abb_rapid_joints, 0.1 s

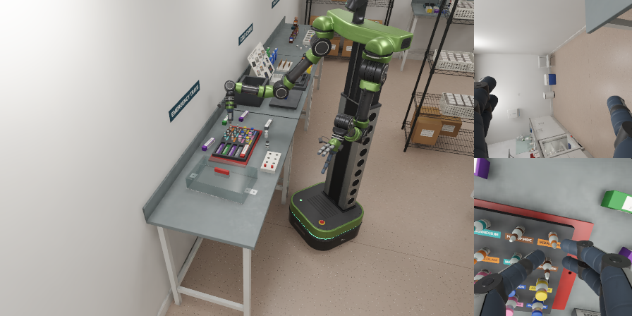R joints 30 31 70 38 -99 95, 604 -449 111, -2 -5 -100, -46 -88 5, 19, tips 0 -18 145, 12 17 147, -12 18 147. L joints 25 0 135 -1 -104 -2, 528 430 318, 86 40 -33, -31 -11 -94, 126, tips 0 75 145, 12 -74 147, -12 -74 147. Torso joints 736. Base. Camera 1481 1421 1364, -35 -71 -61, -89 45 -2
T_ROB_R: MoveAbsJ [29.6,30.7,69.5,37.6,-99.1,94.5], vmax, fine, tool0;
T_ROB_R: g_MoveTo 18.6;
T_ROB_R: Set_thumb [0.0,-18.2,145.5];
T_ROB_R: Set_index [11.5,17.2,146.8];
T_ROB_R: Set_middle [-11.5,17.8,146.6];
T_ROB_L: MoveAbsJ [25.0,-0.4,135.3,-0.9,-103.8,-1.6], vmax, fine, tool0;
T_ROB_L: g_MoveTo 126.1;
T_ROB_L: Set_thumb [0.0,75.2,145.4];
T_ROB_L: Set_index [11.5,-74.1,146.5];
T_ROB_L: Set_middle [-11.5,-74.1,146.5];
Set_torso [736.4];
Set_base [0.0,0.0,0.0];

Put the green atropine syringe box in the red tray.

T_ROB_R: MoveAbsJ [29.8,30.8,69.8,37.7,-99.4,94.8], vmax, fine, tool0;
T_ROB_R: g_MoveTo 21.3;
T_ROB_R: Set_thumb [0.0,-22.3,145.5];
T_ROB_R: Set_index [11.5,21.2,146.8];
T_ROB_R: Set_middle [-11.5,21.7,146.6];
Set_base [-0.1,0.2,0.0];
